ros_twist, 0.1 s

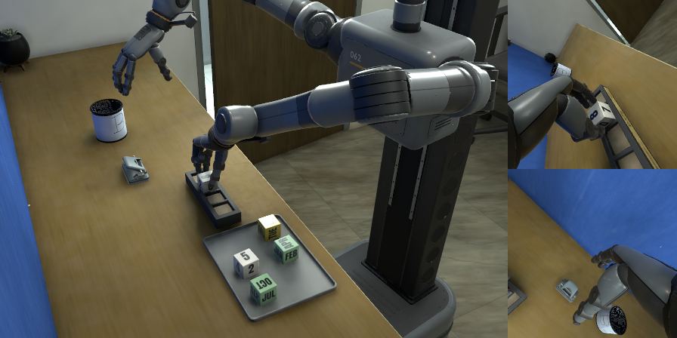R 543 -361 261, 0 0 -100, 100 0 0, 96, tips 17 -13 122, 29 106 123, 6 107 125, -18 107 121. L 489 -180 69, 25 -4 -97, 15 99 0, 47, tips 17 -14 124, 26 -78 125, 6 -78 124, -13 -42 57. Base. Camera 1001 771 836, -46 -68 -57, -82 57 -1

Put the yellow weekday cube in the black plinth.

right_twist: {linear: {x: 0.000, y: 0.000, z: 0.000}, angular: {x: 0.00, y: 0.00, z: 0.00}}
right_gripper: {position: 0.096}
right_thumb: {thumb_x: 0.000, thumb_y: 0.000, thumb_z: 0.000}
right_index: {index_x: 0.000, index_y: 0.000, index_z: 0.000}
right_middle: {middle_x: 0.000, middle_y: 0.000, middle_z: 0.000}
right_ring: {ring_x: 0.000, ring_y: 0.000, ring_z: 0.000}
left_twist: {linear: {x: -0.006, y: 0.117, z: 0.034}, angular: {x: 0.09, y: 0.45, z: -0.01}}
left_gripper: {position: 0.060}
left_thumb: {thumb_x: 0.000, thumb_y: 0.000, thumb_z: 0.000}
left_index: {index_x: 0.000, index_y: 0.000, index_z: 0.000}
left_middle: {middle_x: 0.000, middle_y: 0.000, middle_z: 0.000}
left_ring: {ring_x: 0.001, ring_y: 0.004, ring_z: 0.019}
cmd_vel: {linear: {x: 0.000, y: 0.000}, angular: {z: 0.00}}
